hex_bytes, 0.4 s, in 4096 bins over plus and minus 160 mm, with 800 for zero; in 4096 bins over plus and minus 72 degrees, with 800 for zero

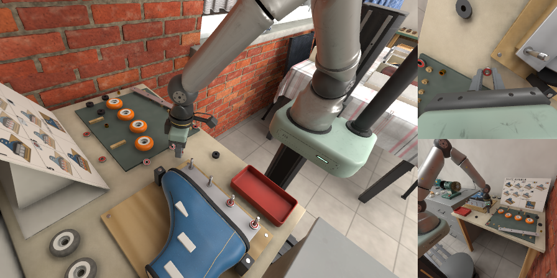R -26 492 448, 0 100 0, -9 0 -100, 21. Base. Camera 526, 10 69 72, 99 -14 0

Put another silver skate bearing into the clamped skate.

93696B494804800842FEF800800800
